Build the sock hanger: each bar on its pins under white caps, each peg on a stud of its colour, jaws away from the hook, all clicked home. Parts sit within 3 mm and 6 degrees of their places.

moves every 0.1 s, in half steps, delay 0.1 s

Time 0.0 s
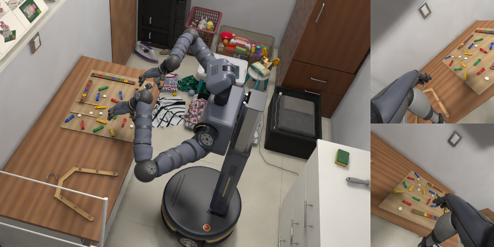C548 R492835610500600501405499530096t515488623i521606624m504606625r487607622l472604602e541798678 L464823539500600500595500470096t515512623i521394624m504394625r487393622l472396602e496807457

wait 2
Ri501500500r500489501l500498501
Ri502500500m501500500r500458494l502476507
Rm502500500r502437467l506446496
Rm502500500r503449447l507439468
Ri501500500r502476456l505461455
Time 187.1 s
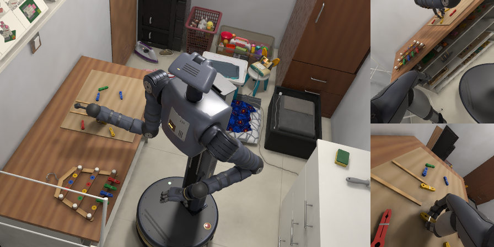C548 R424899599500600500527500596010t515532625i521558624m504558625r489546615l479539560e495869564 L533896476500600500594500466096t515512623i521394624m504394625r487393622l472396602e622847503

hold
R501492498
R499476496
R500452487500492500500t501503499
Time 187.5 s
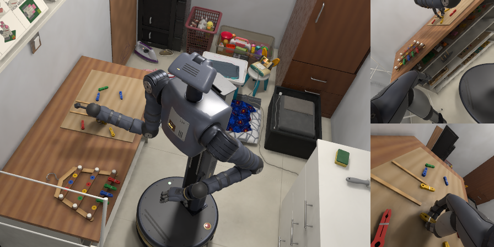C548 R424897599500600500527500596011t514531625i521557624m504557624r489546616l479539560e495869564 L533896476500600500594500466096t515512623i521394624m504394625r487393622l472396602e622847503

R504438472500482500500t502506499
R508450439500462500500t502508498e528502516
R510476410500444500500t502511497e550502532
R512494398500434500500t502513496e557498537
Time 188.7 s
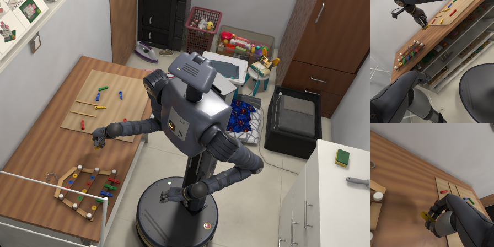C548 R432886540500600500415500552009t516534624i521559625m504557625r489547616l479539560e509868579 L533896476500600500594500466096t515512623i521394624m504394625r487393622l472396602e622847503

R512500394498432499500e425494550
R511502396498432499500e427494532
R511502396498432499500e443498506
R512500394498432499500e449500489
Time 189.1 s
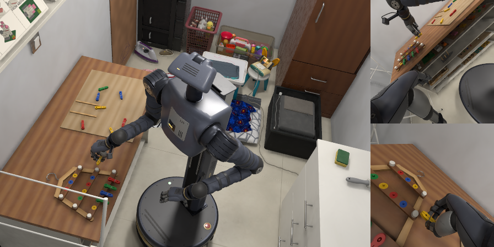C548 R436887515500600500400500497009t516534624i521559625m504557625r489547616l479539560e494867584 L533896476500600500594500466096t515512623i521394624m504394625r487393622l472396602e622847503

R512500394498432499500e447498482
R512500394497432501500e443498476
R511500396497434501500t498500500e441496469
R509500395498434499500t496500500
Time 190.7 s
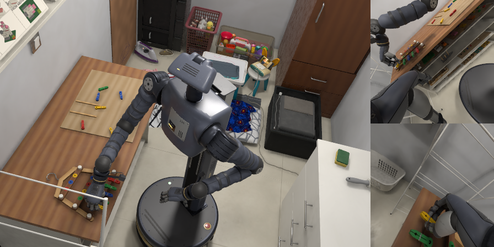C548 R443891460501600500469500405010t517532625i521558624m504556624r489547616l479539560e463861560 L533896476500600500594500466096t515512623i521394624m504394625r487393622l472396602e622847503

hold
R498502499500494500500
R497504497502482501500
R498504495502480501500
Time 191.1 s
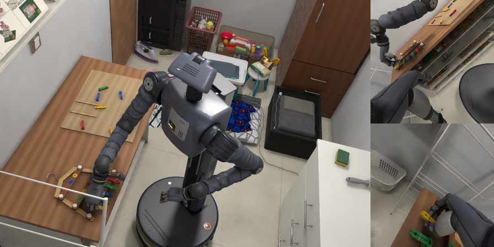C548 R443891459500600501475501403010t517533625i521559624m503557624r488547616l479539560e462860560 L533896476500600500594500466096t515512623i521394624m504394625r487393622l472396602e622847503

R499506497502488501500
R501514503
R502526505
R502534507503500499500t498501500
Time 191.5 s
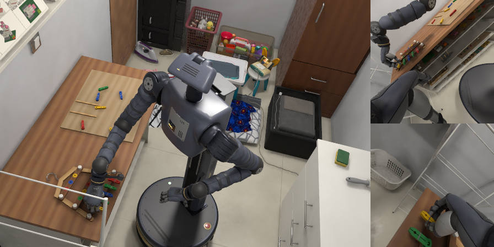C548 R443894459499600501481501402009t517533625i521559624m503556624r489546615l479539560e461860560 L533896476500600500594500466096t515512623i521394624m504394625r487393622l472396602e622847503

R500536511t496502499m500498499
R500536511t494503499
R502534513505502498500t494506498i500497499m500499500
R502532513t495509497i500497499m500498499
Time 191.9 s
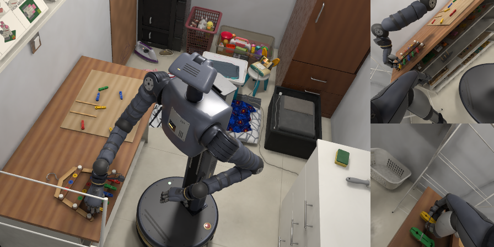C548 R443896459498600501481501402011t514531625i521557624m503556623r489544613l479539560e461860560 L533896476500600500594500466096t515512623i521394624m504394625r487393622l472396602e622847503

R502532513t497511497
R502526511
R501512509502502494500
R500508506499502496500
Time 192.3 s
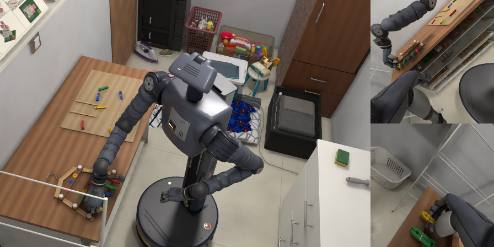C548 R443896459498600502481502402010t513532625i521558624m503556624r489545613l479539560e461860560 L533896476500600500594500466096t515512623i521394624m504394625r487393622l472396602e622847503

R501508504
Rt503503499
Rt505505499
Rt506506499r500501502
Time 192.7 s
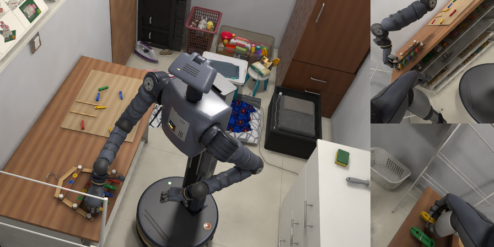C548 R443896459499600501480501402011t515532625i521558624m503556624r489544614l479539560e461860560 L533896476500600500594500466096t515512623i521394624m504394625r487393622l472396602e622848503

Rt504494500i499503500m500503500r499503502
Rt504495499r499505503
Rt502497499m501503500
Rt497494500i500503500m500503500
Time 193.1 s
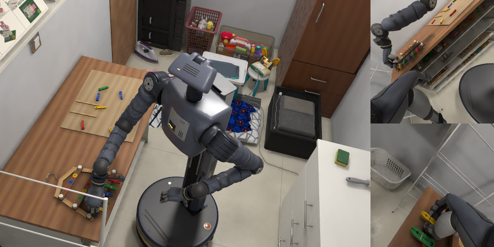C548 R443896459499600501480501402017t519528624i520561624m503559624r489545613l479539560e461860560 L533896476500600500594500466096t515512623i521394624m504394625r487393622l472396602e622847503

Rt495496501m500503500
Ri501503500m499503500r500504503
Ri501503500m500503500
Rt499500500m500503500r500503502
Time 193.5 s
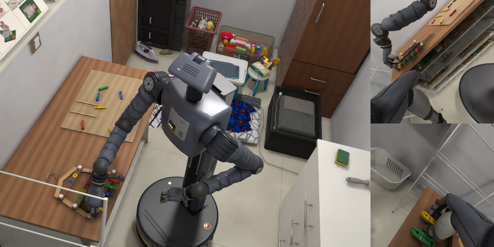C548 R443896459499600501480501402025t515523625i521564624m503563624r489545613l479539560e461860560 L533896476500600500594500466096t515512623i521394624m504394625r487393622l472396602e622847503

Ri500503500m500503500
Rm499503500
Rr499502502
Rr499501502
Rr500500501
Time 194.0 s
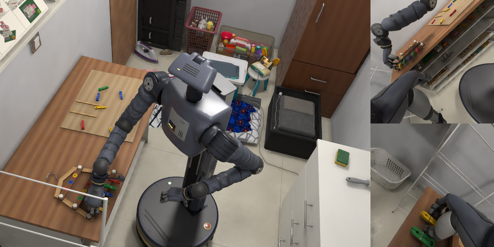C548 R443896459499600501480501402028t514524625i521567624m502566624r489545613l479539560e461860560 L533896476500600500594500466096t515512623i521394624m504394625r487393622l472396602e622847503

R499504502r499503505
R500496500500500500500r500503505
R500486500r500504505
R498480499r500506505
R500474500500500500500t500501499m501500500r500503501
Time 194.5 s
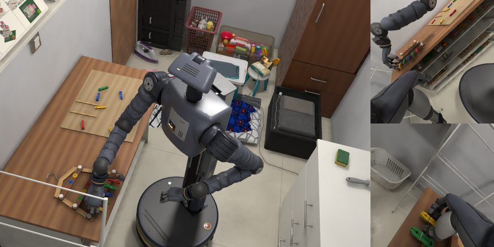C548 R443894459499600501480501402028t514524625i521567624m502566624r489548618l479539560e461860560 L533896476500600500594500466096t515512623i521394624m504394625r487393622l472396602e622848503

R501472504t501503499m501500501r500500499
R500472523500504500500i500499501r500498497
R502478556500510500500m501500501
R503486584500514500500t500502500
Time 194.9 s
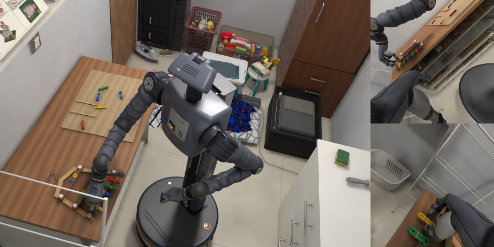C548 R443888463499600501478501402026t515526624i521567625m503567624r489548617l479539560e460860565 L533896476500600500594500466096t515512623i521394624m504394625r487393622l472396602e622847503

R503494601500516500500
R503498607500518500500
R505500608500518500500
R506500606500516500500
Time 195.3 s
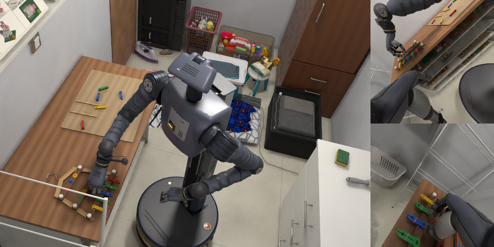C548 R443886485499600501466500406024t515528624i521566625m504567625r489548616l479539560e465859587 L533896476500600500594500466096t515512623i521394624m504394625r487393622l472396602e622847503

R504500605500516500500
R504502605501518498500
R504502605501518498500
R504500605502518501500
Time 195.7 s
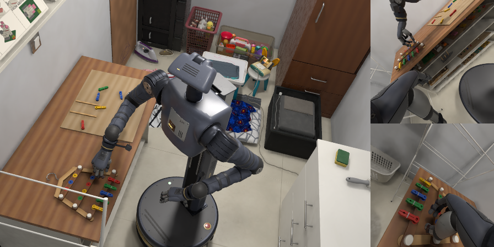C548 R444887509499600500453500412024t515528624i521566625m504567625r489548616l479539560e472850611 L533896476500600500594500466096t515512623i521394624m504394625r487393622l472396602e622847503

R503500607502518501500
R503500607500518500500
R506502606500516500500
R506502606500516500500e571420571
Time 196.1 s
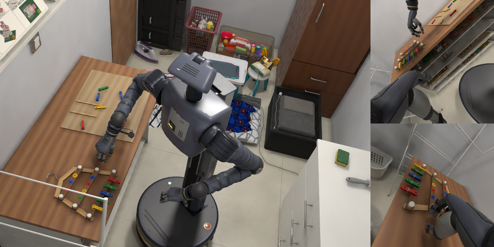C548 R444886532499600500442499419024t515528624i521566625m504567625r489548616l479539560e482834632 L533896476500600500594500466096t515512623i521394624m504394625r487393622l472396602e622847503

R505502608502518501500
R505502608503518499500
R503502607501518498500e600438530
R503502607500518500500e633474500
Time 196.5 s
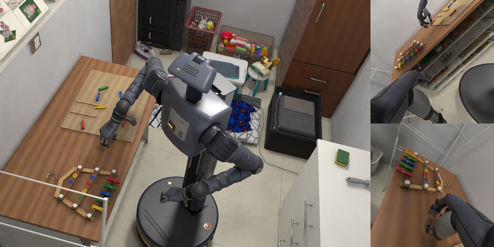C548 R444886559500600500430500428024t515528624i521566625m504567625r489548616l479539560e501817643 L533896476500600500594500466096t515512623i521394624m504394625r487393622l472396602e622847503

R504500609502518501500e655510469
R504500609502518501500e644526451
R505500608502518501500e614524446
R504502605502518501500e584514453
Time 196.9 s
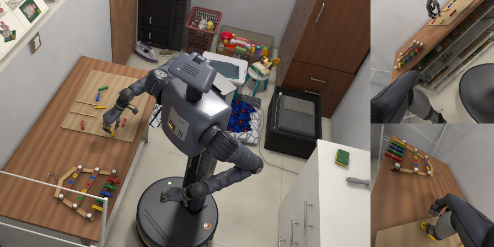C548 R445886580500600500422500437024t515528624i521566625m504567625r489548616l479539560e531820635 L533896476500600500594500466096t515512623i521394624m504394625r487393622l472396602e622848503

R501502606500518500500e560510462
R500500608500516500500e545520461
R503500607500516500500e535534455
R504500605502518501500e523546453
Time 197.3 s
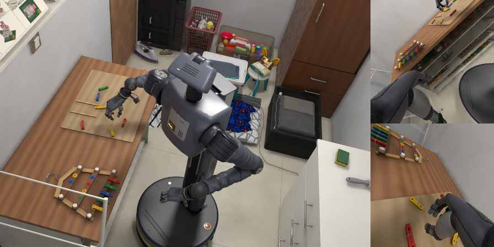C548 R445886603499600500415499448024t515528624i521566625m504567625r489548616l479539560e542825625 L533896476500600500594500466096t515512623i521394624m504394625r487393622l472396602e622847503

R504500605503518499500e506552458
R503500607501518498500e493550466
R503500607500518500500e485528488
R503502607500518500500e483504511
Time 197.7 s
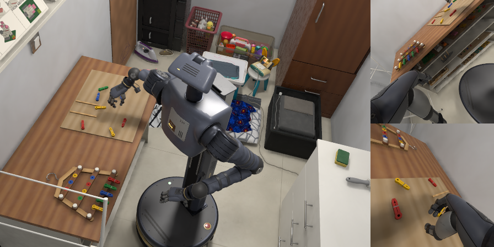C548 R446886627500600499408499460024t515528624i521566625m504567625r489548616l479539560e542834619 L533896476500600500594500466096t515512623i521394624m504394625r487393622l472396602e622847503

R503500607503516499500e476506513
R503506601503516499500e470518507
R503518588500516500500e470516508
R502526562500510500500
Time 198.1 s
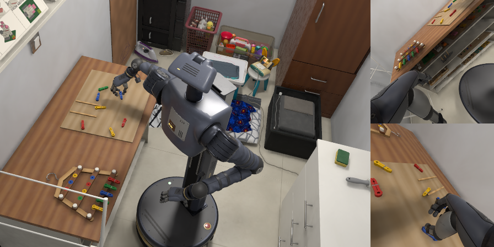C548 R446888649500600499404500472024t515528624i521566625m504567625r489548616l479539560e536836621 L533896476500600500594500466096t515512623i521394624m504394625r487393622l472396602e622847503

R500528530503504499500
R499522508
R500510500
hold
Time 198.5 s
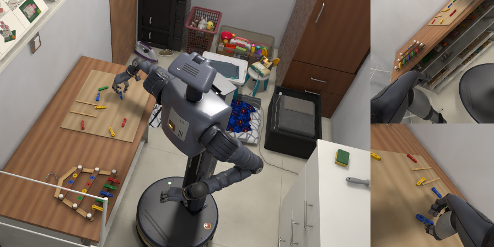C548 R446893656500600500403500476024t515528624i521566625m504567625r489548616l479539560e534837622 L533896476500600500594500466096t515512623i521394624m504394625r487393622l472396602e622847503

hold
hold
R501506498
R499516497
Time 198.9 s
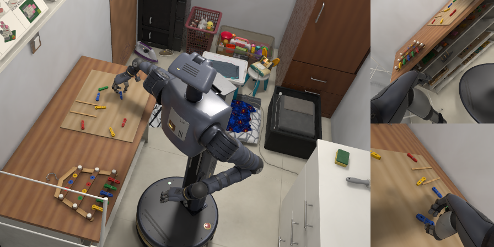C548 R446894656500600500403500475024t515528624i521566625m504567625r489548616l479539560e534838621 L533896476500600500594500466096t515512623i521394624m504394625r487393622l472396602e622847503

R499522497499502502500
R501524498
R501522498500500500500
R500516500
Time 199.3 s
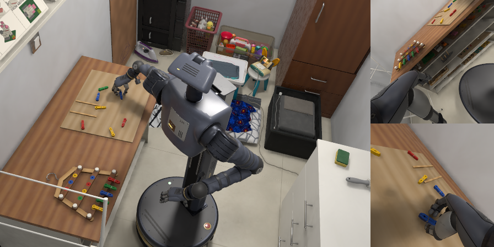C548 R446899655500600500403500476024t515528624i521566625m504567625r489548616l479539560e533840620 L533896476500600500594500466096t515512623i521394624m504394625r487393622l472396602e622847503

hold
hold
Rt500506500i500497500m500497500r500501501
Ri501497500
Ri501497500r499500501
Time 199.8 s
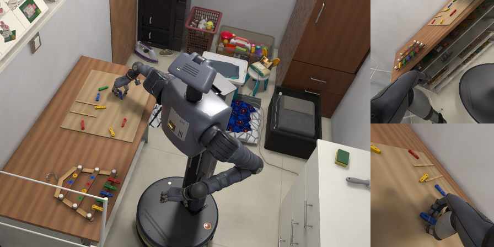C548 R446899655500600500403500476020t515530624i521565625m504565625r489547616l479539560e533840620 L533896476500600500594500466096t515512623i521394624m504394625r487393622l472396602e622847503

Ri500496500m500497500
Rm500497500
R500502500i500496499m500496500r500502502
Rt500501500i500494498m500496499r500503502
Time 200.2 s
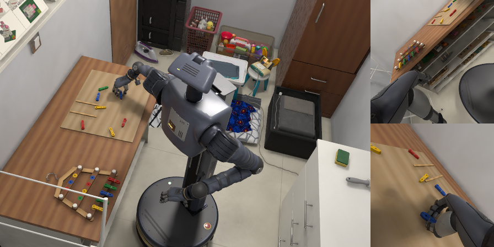C548 R446899655500600500403500476013t515533624i522561625m504562625r488546616l479539560e533840620 L533896476500600500594500466096t515512623i521394624m504394625r487393622l472396602e622847503

Rt500502500i500494498m500496499r500504502
Rt500504500m500496499r500505502
Rt500506499i499496499m500496499r500505502
Rt501508498m500496499
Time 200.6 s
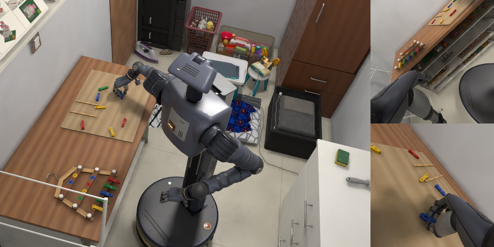C548 R446899655500600500403500476011t515532625i522558624m504558624r489548616l479539560e533840620 L533896476500600500594500466096t515512623i521394624m504394625r487393622l472396602e622847503

Rt501508498
R500500500
R500490500
R499476497t500501499
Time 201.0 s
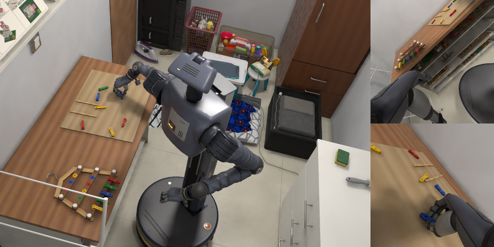C548 R446899655500600500403500476010t515533625i521558625m504558625r489550617l479539560e533840620 L533896476500600500594500466096t515512623i521394624m504394625r487393622l472396602e622847503

R499452485500498500500t500502499r500502501
R497438465500494500500t500504498r500502501
R495450437500488500500t501507498r500502501
R491474410500482500500t501510497m500497499r500502501
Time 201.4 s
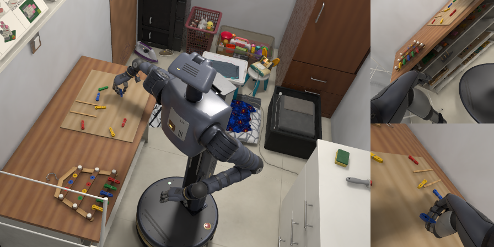C548 R446889650500600500404500473011t515531625i521557624m504557625r489552618l479539560e537836620 L533896476500600500594500466096t515512623i521394624m504394625r487393622l472396602e622847503

R489492397498480499500t501511497
R488498394498480499500
R490500395500480500500
R491500393500480500500
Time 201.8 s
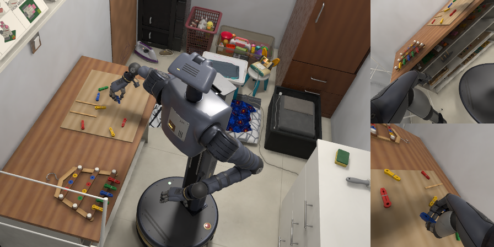C548 R444886627500600500409500459010t515533624i521558625m503558625r489552618l479539560e540838617 L533896476500600500594500466096t515512623i521394624m504394625r487393622l472396602e622847503

R491500393498480499500e496520482
R490502395498480499500
R490502395497480501500
R490500395500478500500
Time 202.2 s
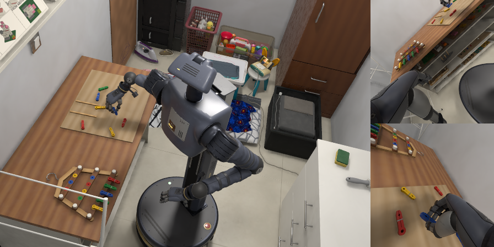C548 R442887601500600500417500444010t515533624i521558625m503558625r489552618l479539560e539842613 L533896476500600500594500466096t515512623i521394624m504394625r487393622l472396602e622847503

R490500395500480500500
R490500395498480499500
R488498394498480499500e464522500
R488498394500480500500e452504528
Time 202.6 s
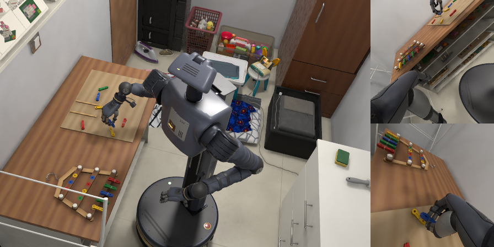C548 R440887580500600500426500433010t515533624i521558625m503558625r489552618l479539560e532847612 L533896476500600500594500466096t515512623i521394624m504394625r487393622l472396602e622847503

R490500395500480500500e442502533
R492502396498480499500e439522506
R490500395497480501500e437540480
R490500395500480500500e435544469
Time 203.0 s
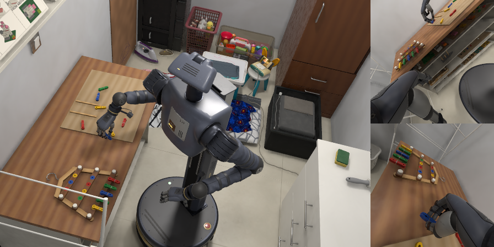C548 R438887554500600500438500421010t515533624i521558625m503558625r489553618l479539560e518852613 L533896476500600500594500466096t515512623i521394624m504394625r487393622l472396602e622847503

R490500395500480500500e431542461
R490500395498480499500e430540452
R490500395498480499500e430536446
R490500395500480500500e432532440
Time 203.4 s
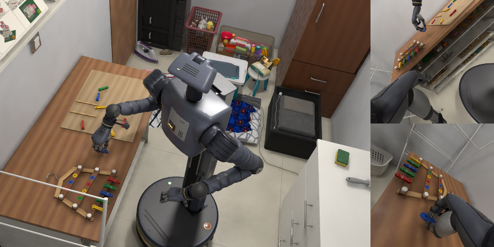C548 R436887534500600500449500414010t515533624i521558625m503558625r489553618l479539560e503860603 L533896476500600500594500466096t515512623i521394624m504394625r487393622l472396602e622847503

R490498395500480500500e434528435
R491500397498480499500e439524432
R491506404498482499500
R492512419499484502500
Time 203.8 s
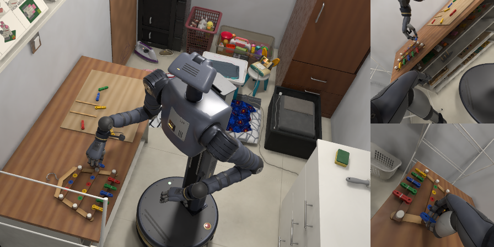C548 R435887511500600500463500407010t515533624i521558625m503558625r489553618l479539560e489866588 L533896476500600500594500466096t515512623i521394624m504394625r487393622l472396602e622847503

R496518450499490502500
R499522478
R501514496498500499500
hold
